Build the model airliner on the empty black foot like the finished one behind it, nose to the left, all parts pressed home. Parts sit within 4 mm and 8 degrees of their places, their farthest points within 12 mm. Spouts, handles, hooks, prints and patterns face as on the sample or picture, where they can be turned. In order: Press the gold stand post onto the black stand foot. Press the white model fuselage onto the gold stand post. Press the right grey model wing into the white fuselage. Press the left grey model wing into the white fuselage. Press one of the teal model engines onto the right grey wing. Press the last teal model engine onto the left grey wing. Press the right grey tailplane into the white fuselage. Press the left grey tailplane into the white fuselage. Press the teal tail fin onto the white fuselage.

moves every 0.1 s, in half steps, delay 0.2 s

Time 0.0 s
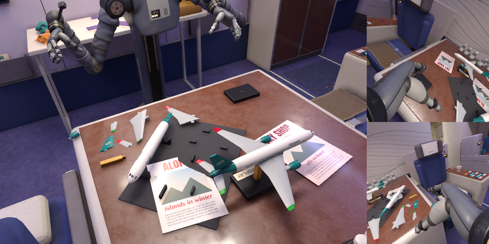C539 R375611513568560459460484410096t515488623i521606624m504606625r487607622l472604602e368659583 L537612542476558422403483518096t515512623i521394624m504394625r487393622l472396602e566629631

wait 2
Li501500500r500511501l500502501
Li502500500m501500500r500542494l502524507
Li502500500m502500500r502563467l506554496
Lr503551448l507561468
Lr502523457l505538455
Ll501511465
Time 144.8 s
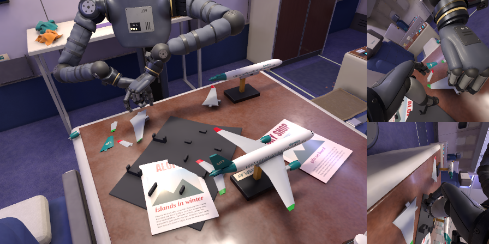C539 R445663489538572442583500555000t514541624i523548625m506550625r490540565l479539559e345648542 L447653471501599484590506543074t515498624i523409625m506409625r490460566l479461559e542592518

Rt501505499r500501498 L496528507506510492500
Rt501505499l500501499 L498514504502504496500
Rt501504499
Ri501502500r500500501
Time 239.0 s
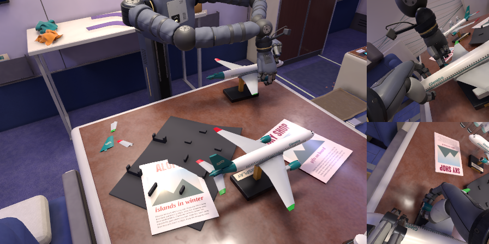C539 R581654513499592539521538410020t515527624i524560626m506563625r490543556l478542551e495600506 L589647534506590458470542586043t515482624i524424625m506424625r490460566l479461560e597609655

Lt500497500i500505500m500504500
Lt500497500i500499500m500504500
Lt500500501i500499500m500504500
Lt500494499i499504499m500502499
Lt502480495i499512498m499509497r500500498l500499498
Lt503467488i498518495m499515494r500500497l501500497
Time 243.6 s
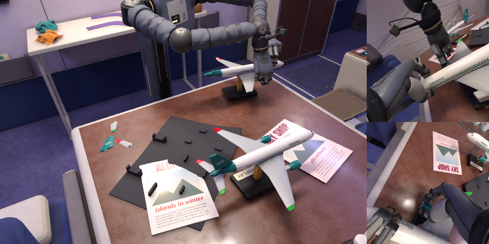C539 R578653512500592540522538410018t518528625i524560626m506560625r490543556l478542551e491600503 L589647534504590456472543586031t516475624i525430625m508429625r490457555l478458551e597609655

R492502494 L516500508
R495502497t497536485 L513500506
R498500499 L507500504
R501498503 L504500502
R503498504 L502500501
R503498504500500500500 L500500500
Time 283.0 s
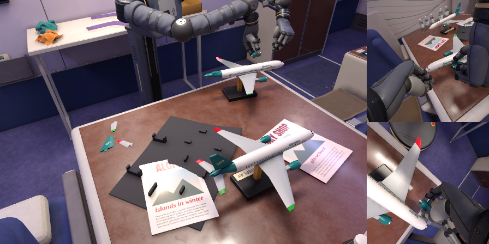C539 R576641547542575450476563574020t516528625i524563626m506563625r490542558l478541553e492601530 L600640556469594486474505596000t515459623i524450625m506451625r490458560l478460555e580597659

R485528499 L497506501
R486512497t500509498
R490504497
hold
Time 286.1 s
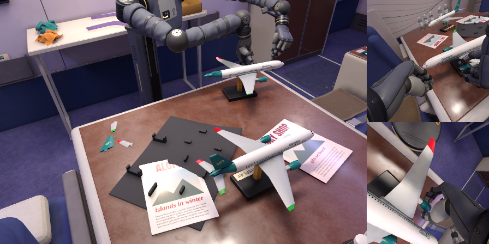C539 R569654545542574448477564573032t515523625i524570626m506570626r490542559l478541553e486609525 L600646556469594486474506596000t515459623i524450625m506451625r490458560l478460555e579600659

Rt500501500r500499503l500500502
Rr500500502l500500502
R500498500r500500502
R496496503
R495490506l500499501
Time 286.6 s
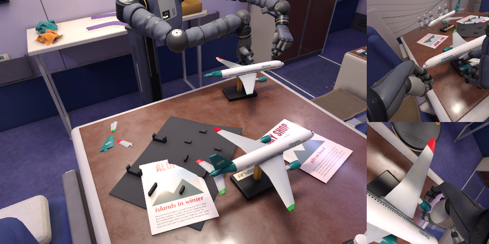C539 R569654545542574448477564573032t515523624i524571625m506570625r490540565l478540558e486609525 L600646556469594486474506596000t515459623i524450625m506451625r490458560l478460555e579600659

R491484509 L493502496
R488478514500502500500 L483506494
R488480514 L480506495
L490502497
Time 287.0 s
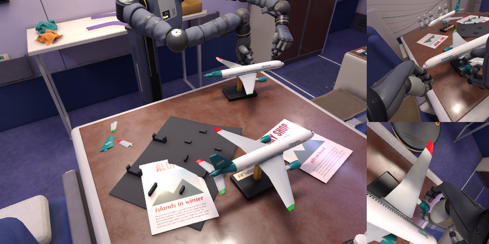C539 R568652546542574448477565573032t515523624i524571625m506570625r490541566l478539560e486609525 L600646556469594486474506596000t515459623i524450625m506451625r490458560l478460555e579600659

hold
hold
R493490501506506496500t500504500i500496500m500495500 L471510490e501498498
R483476503512512493500 L443522481e500496500
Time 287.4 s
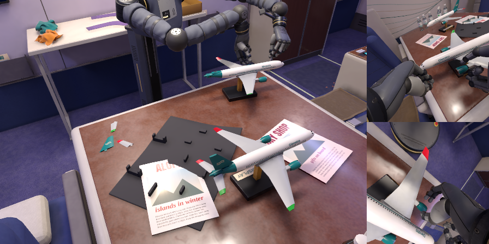C539 R567649548542574447477565573032t515523624i524571625m506570625r490541566l478539560e486608524 L597647555469594486474506596000t515459623i524450625m506451625r490458560l478460555e579600659

R479472498519518489500t500504500i500496500m500495500 L432524475
R479474492524524487500t500504500i500496500m500495500e463508471 L437522478500498500500
R481476488527526486500i500496500m500495500e458510468 L450518484
R483478489526526484500t500503500i500496500m500495500 L465512489
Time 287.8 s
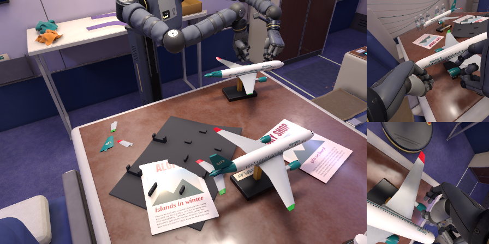C539 R564645548541576450486559579024t515527624i524567625m506566625r490541566l478539560e482609521 L588650552469594486474506596000t515459623i524450625m506451625r490458560l478460555e579600659

R480484490526524484500t500503500i500496500m500495500 L480506495
R480486490525524486500t500504500i500496500m500495500 L490504497
R478494489527526486500t500504500i500496500m500495500
R481498488527526486500t500504500i500495500m500495500
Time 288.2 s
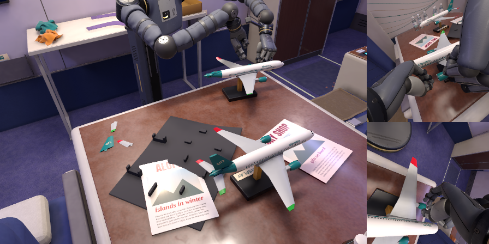C539 R560641546541581458508543590015t515531624i524562625m506559625r490541566l478539560e473612515 L580653549469594486474506596000t515459623i524450625m506451625r490458560l478460555e579600658

R481500488527526486500t500504500i500495500m500495500
R481498488526526484500t500504500i500495500m500496500
R478500489526524484500t500504500i500495500
R478500489525524486500t500504500i500495500
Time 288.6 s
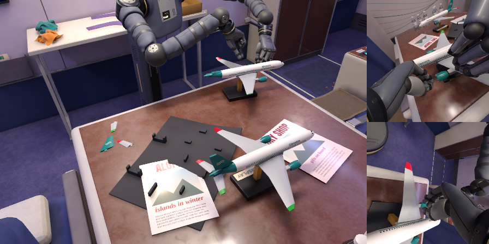C539 R556640544542584467529522593004t515536624i524556625m506553625r490541566l478539560e463619511 L580654549469594486474506596000t515459623i524450625m506451625r490458560l478460555e579601658

R478500489525526486500t500504500
R480500490525526486500i499499500
R480500490527524486500t500504499i499497499m500497499r500500499l501500499
R481500488528524485500t501508497i498495498m500495498r500500497l501500497
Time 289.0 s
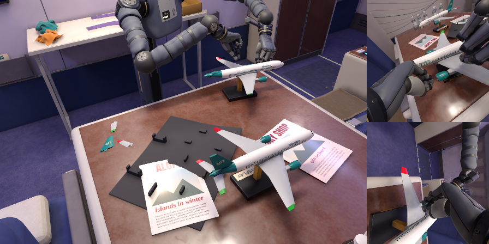C539 R552640542546585474548500588000t515540624i524551626m506551626r490541566l478539560e450625509 L580654549469594486474506596000t515459623i524450625m506451625r490458560l478460555e579601658

R478502489526526484500t500505499i499497499m500497499
R478502489525526486500t500503499r500500497l501500497
R480500490525526486500r500500497l500501498
R480502490525526486500i500498499m500499499
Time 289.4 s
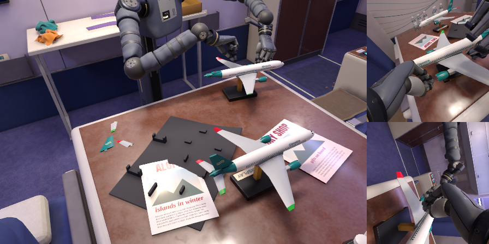C539 R548640540551584483562478575000t515541624i523550625m506550625r490540564l479539557e438631510 L580654549469594486474506596000t515459623i524450625m506451625r490458560l478460555e579601658

R478506489525526486500r500501499
R478508489525524486500t500504499
R479516492526524484500
R479524492526526484500r500500499
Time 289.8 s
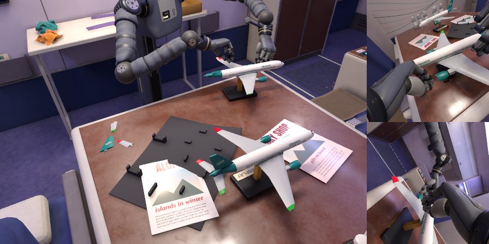C539 R543641538557581488572458556000t515541624i524550625m507550625r490541561l479540555e427637513 L580654549469594486474506596000t515459623i524450625m506451625r490458560l478460555e579601658

R480530490525526486500
R482532491525524486500
R486534493524522487500
R489530495519520489500
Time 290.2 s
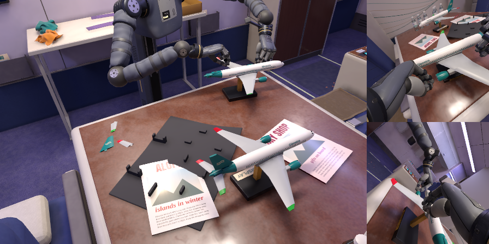C539 R539645536564576492574441532000t515541624i524550625m507550625r490541561l479540555e416645521 L580654549469594486474506596000t515459623i524450625m506451625r490458560l478460555e579601658

R498524499512514493500
R506520501506508496500
R508514502503504499500
R508506502
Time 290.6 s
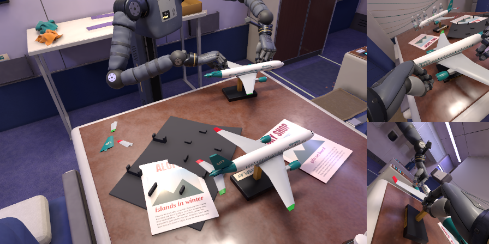C539 R537651535569572494572432513000t515541624i524550625m507550625r490541561l479540555e410654532 L580654549469594486474506596000t515459623i524450625m506451625r490458560l478460555e579601658

hold
R502500501
hold
hold
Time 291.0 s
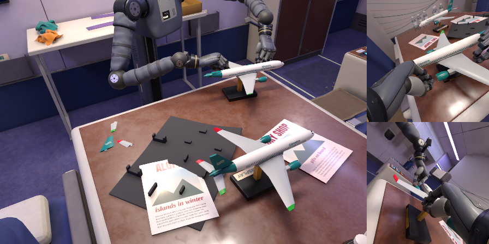C539 R539653535569572494572432511000t515541624i524550625m507550625r490541561l479540555e412656534 L580654549469594486474506596000t515459623i524450625m506451625r490458560l478460555e579601658

R502500501 L496500498
R505498503 L494500495
R512496504 L493500492
R514496503 L491500491
R514496503 L490500493
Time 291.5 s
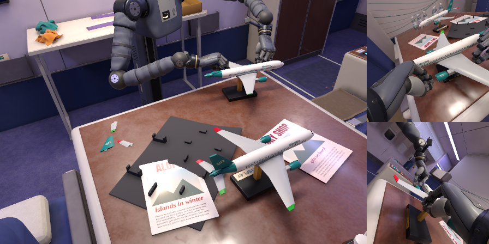C539 R539653536569572494572432511000t515541624i524550625m507550625r490541561l479540555e412656534 L579654548469594486474506596000t515459623i524450625m506451625r490458560l478460555e579601657

R512498504 L489500495
R510498503 L490500497
R508498502 L488500496
R510498503 L486500497
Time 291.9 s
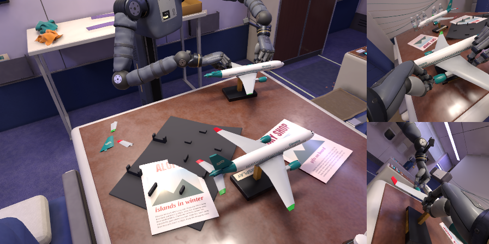C539 R542652536569572494572432511000t515541624i524549625m507550625r490541561l479540555e416658535 L578654547469594486473506596000t515459624i524450625m506451625r490458560l478460555e579600656

R510500503 L484502496
R510500503 L482502496
R510500503
Ri501504502 L481502497
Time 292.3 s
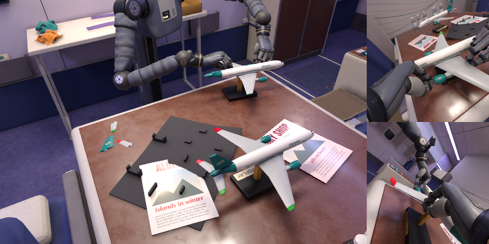C539 R543652537569572494572432511000t514539625i522545623m506548624r490541561l479540555e417658535 L577653546470594485473506596000t515459624i523451625m506451625r490458560l478460555e579600656

Rt501506498
Ri502505502 Li501499500
Ri502506502m500501501 L482502496
Rt501506498 Lt500497499
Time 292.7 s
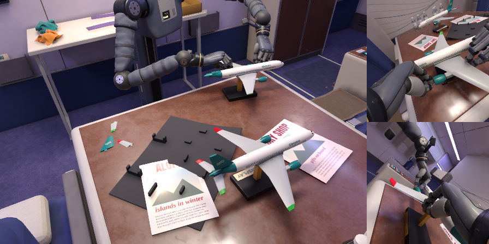C539 R544652537569572493572432511000t513538625i522544623m506547623r490541561l479540555e417658535 L577653546470594485473506596000t515459624i523452624m506451625r490458560l478460555e579600656

R507502504
hold
Rt501506498
Rm500502501 L479502496
R510502503i503507502 Li501498501
R512502504t501506498 L476500495t500497499
R513502504t501506498i503508503 L474500494
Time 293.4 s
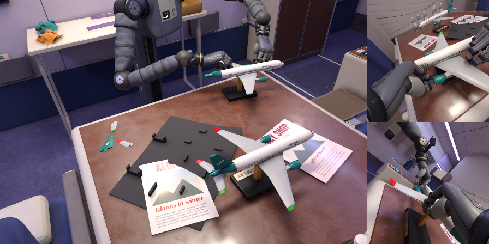C539 R544652537569572493572432511000t513537624i522543622m506546623r490541561l479540555e418658535 L577654546470594485473506596000t514460624i523452624m506451625r490458560l478460555e579600656

L474502494
Rt501506498m500504502 Li502497501
Ri504510504 Lt500497499
hold
Rt501506498i504511504 L474502494
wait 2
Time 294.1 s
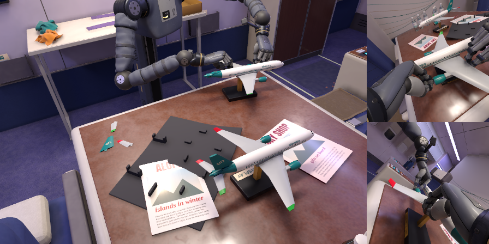C539 R544652537569572493572432511000t512536624i521541620m505545622r490541561l479540555e418658535 L577654546471594485472506596000t514460624i523453624m506451625r490458560l478460555e579600656

Rt501505499m500505503
L476502495t500498499
R507504504t500505499i505512505 L479502496
R504504502 L484502496i502496502
R499504502 L494500499
R495502502m500504502 L502500501
R493502501 L505502503
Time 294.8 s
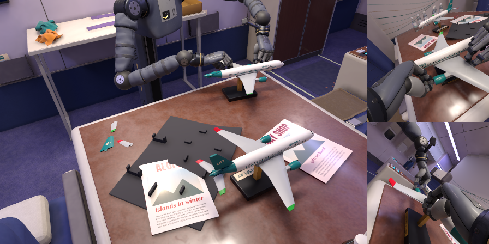C539 R544652537569572493572432511000t512537624i522543621m505546623r490541561l479540555e418658535 L577654546470594485473506596000t514461623i523452624m506451624r490458560l478460555e579600656

R495500502 L508500502
Ri501505502
Rt500506498i500501501m500498499l500500499 Lt499498499i500501500
Ri500500501r499501498l500501498
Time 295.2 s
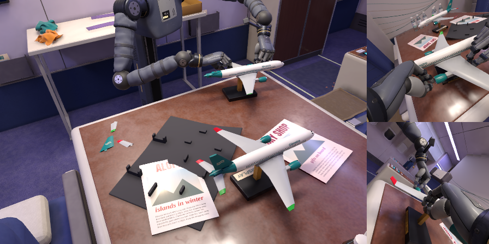C539 R543652536569572494572432511000t513539623i524548623m505550625r490541561l479540555e416658535 L578653547469594486474506596000t515460623i524449626m506451625r490458560l478460555e579601656

Rt499503499i500502501m500499499r499500497 Li499502499
R500498500t499500500i501503501m501500500r500500498 L502500501
R496494498t499491502i502511503m501510502r500500501l501499501 L504496502t499501500i500498500m500497500r500501502l500500501
R492490498t499474503i504527505m501526503r500500502l500500503 L507492504t499507501i501491501m501491501r500502503l501501502
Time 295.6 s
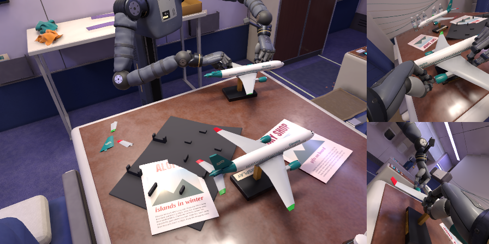C539 R543652537569572494572432511000t513540623i524548623m505550624r490541559l478541553e416658535 L578654547469594486474506596000t515460623i524450625m506451625r490458560l478460555e579601656

R493482496503504499500t500464501i503537503m500535501r500499506l500499505 L513484509498498504500t498511501i502487501m501488501r500501505l501502503e503488508
R497478496507510499500t501471499i501533501m500525499 L520480514496492507500t499509501i500490500m500490501l501501503e504490520
R507476495512516499500t501485498i498521498m500516498r500499505l501499503 L524478523495486511500l500500502e505492529
R512478493517522497500t501495499r500500502 L523480529492480516500t501501500e505500545
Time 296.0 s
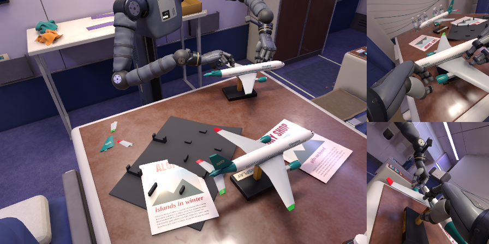C539 R541649536569572493572431508051t512512626i527576628m506579627r490540563l478540557e415657535 L580651548468593485472506596012t513467624i525440626m507441625r491460564l479462557e579600657

R519478489520528496500t501499500 L522480533490476520500i499500500l500500501
R521478488521532497500t501500500 L520484537489474522500
R525478490521532497500t501501500 L521484539489474522500
R525480490521532497500i499500500e565518554 L521484539489472522500t501499501
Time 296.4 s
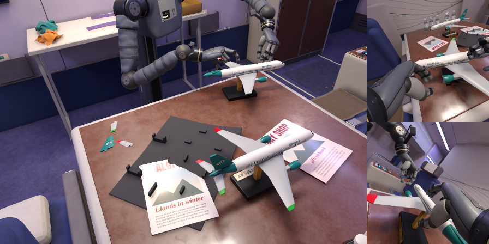C539 R544645534569572491571430487072t513503624i525590626m506589625r490540566l479539559e423664546 L585647554460588473457508590017t514470624i524437625m506438626r490460566l479461559e580599666

R526480488523532498500t501501500e557506528 L519482538489472522500
R526478488521532497500e556498519 L518484536489474522500t501499500
R526476488521530497500e557494515 L520484537488474523500
R525478490521530497500e556492508 L519486538488472523500
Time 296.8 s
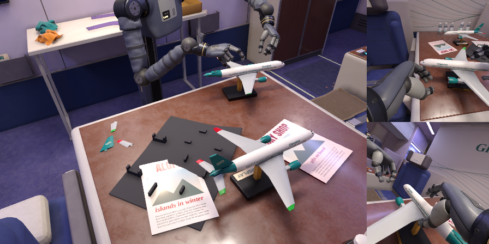C539 R550640531567573487563434459071t514504624i524590626m506590625r490540566l479539559e437669559 L589643561454578457438507579016t515469625i524438625m506438626r490460566l479461559e579600678

R525480490521532497500e555488501 L519484538489472522500
R526480488521532497500e556484494 L519482538488474521500
R525482486521532497500e555478487 L519484538488474521500
R526484484521532497500e553476479 L517488538488472523500
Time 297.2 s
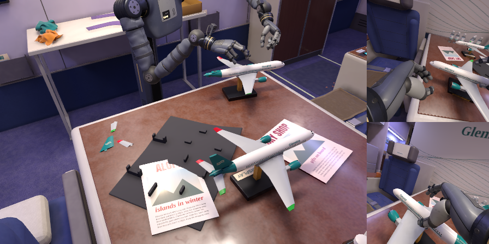C539 R555636529566574483550441436071t515504624i524590626m506590625r490540566l479539559e448667561 L593639569453566441423502564016t515469624i524438625m506438626r490460566l479461559e577599689

R525488481521530497500e548472475 L518484536488472523500
R522492478523530498500e546470469 L518484536489474522500
R521494475523532498500e546466467 L518484536489474522500
R522494473521532497500e546464467 L515486537488472523500
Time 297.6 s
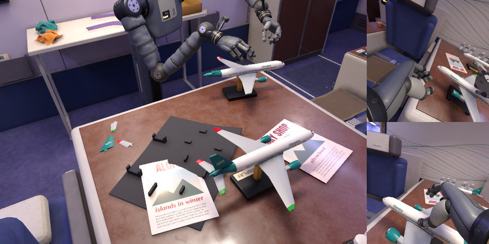C539 R561633525563575481532453418071t515504624i524590626m506590625r490540566l479539559e460662557 L597635577457552427412493547016t515469624i524438625m506438626r490460566l479461559e574597698

R522494473521530497500e543460468 L515484537488472523500
R522494473521530497500e543456468 L515484537488472523500
R522496473523530498500e543452468 L516484535489472522500
R522496473523530498500e543452472 L518484536489472522500
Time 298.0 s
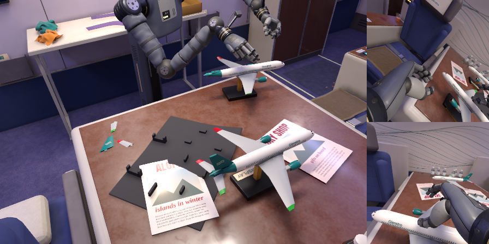C539 R565632519560578479510467406071t515504624i524590626m506590625r490540566l479539559e469654550 L601631584465539415406482530016t515469624i524438625m506438626r490460566l479461559e571597707

R520494474521530497500e540458486 L518484536488474523500
R518494478517526497500e537462494 L516484535488474523500
R514496485513518497500e526470493 L513484533489474522500
R507498490509512500500e515478492 L511486528489476517500
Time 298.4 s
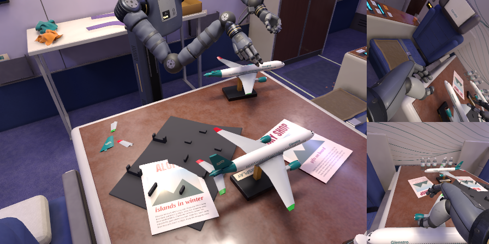C539 R570631514557580479488483402071t515504624i524590626m506590625r490540566l479539559e478645545 L605627591478527406406468513016t515469624i524438625m506438626r490460566l479461559e566598714

R503500495504506500500e507488495 L508490520493484514500
R501500498 L506492514496490509500
hold
L502500501499498502500
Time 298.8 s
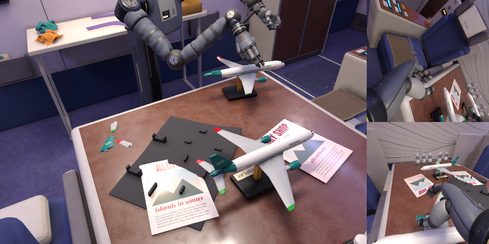C539 R572631512555581479480488403071t515504624i524590626m506590625r490540566l479539559e482640544 L608625597489519402410457501016t515469624i524438625m506438626r490460566l479461559e563598718

hold
L498500499
hold
hold
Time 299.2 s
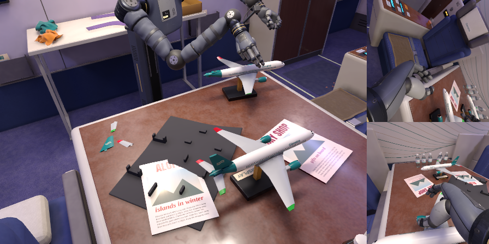C539 R572631512555581479481488403071t515504624i524590626m506590625r490540566l479539559e482640543 L608624597491518402410456500016t515469624i524438625m506438626r490460566l479461559e563598719

B500500495
B500500486
B500500476
B500500466
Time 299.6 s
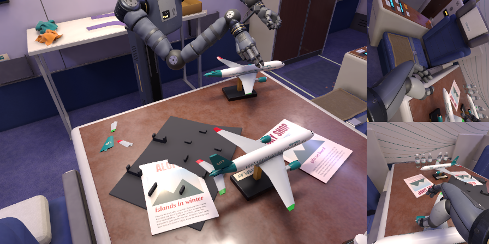C539 R571630511555581479480488403071t515504624i524590626m506590625r490540566l479539559e482640543 L608624596490518402410456501016t515469624i524438625m506438626r490460566l479461559e563598718

R496500498 L500498496 B500500457
R496500498 B500500449
L499500497 B500500442
B500500436
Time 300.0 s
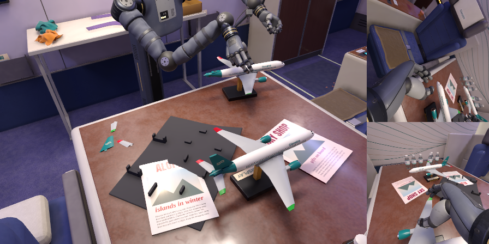C539 R556630498553581473469488406071t515504624i524590626m506590625r490540566l479539559e473640541 L603624579479518404411456511016t515469624i524438625m506438626r490460566l479461559e571598707

R498500499 L496500498 B500500430
B500500425
R498500499 B500500421
R498500499 B500500419
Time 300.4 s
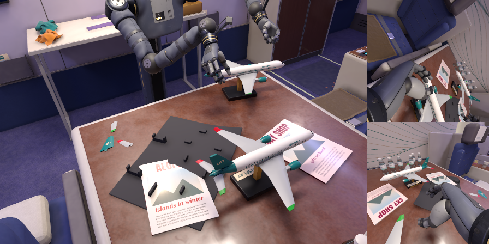C539 R527631480546581463452488413071t515504624i524590626m506590625r490540566l479539559e455640538 L588624550461518410415456528016t515469624i524438625m506438626r490460566l479461559e582598683

B500500418
B500500418
B499500419
B499500422
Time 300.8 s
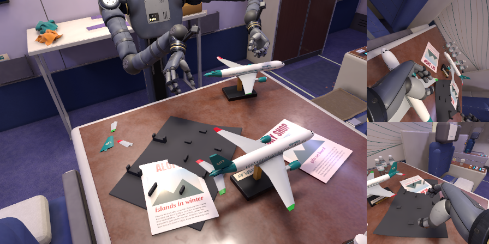C539 R487631466536581453432488427071t515504624i524590626m506590625r490540566l479539559e431640539 L564624519440518422424456548016t515469624i524438625m506438626r490460566l479461559e590598650

B500500425
B500500430
B500500436
B500500443
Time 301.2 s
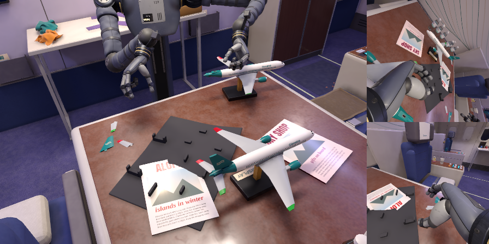C539 R447631462524581446417488445071t515504624i524590626m506590625r490540566l479539559e409640546 L534624496424518438437456564016t515469624i524438625m506438626r490460566l479461559e589598617

L502498501 B500500450
B500500459
R502498501 L502500501 B500500468
L504500502 B500500477
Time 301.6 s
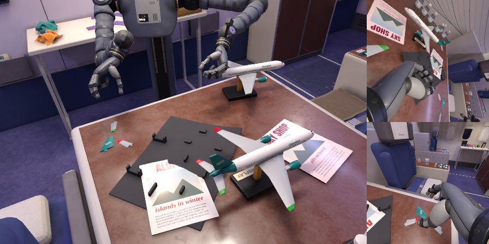C539 R419631464515581443409488459071t515504624i524590626m506590625r490540566l479539559e394640555 L510624484415518451448456573016t515469624i524438625m506438626r490460566l479461559e584598593

R504500500 B500500487
R504500500 L504500502
hold
hold
